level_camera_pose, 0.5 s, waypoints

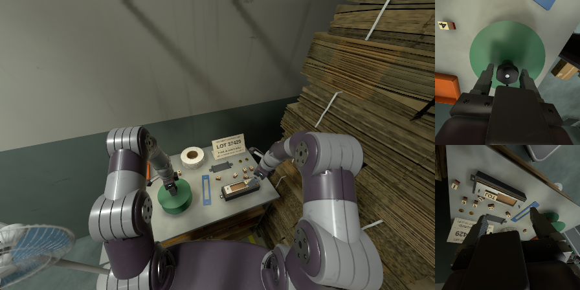R 187 624 411, -24 96 13, -54 -2 -84, 94. L -244 723 402, 0 100 0, 37 -1 -93, 58. Base. Camera 865, 0 70 72, 100 0 0
R547656353476596513446498416094 L439681351500600500537499407058 B500500500

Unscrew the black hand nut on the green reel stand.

L439681351500600499448499415058
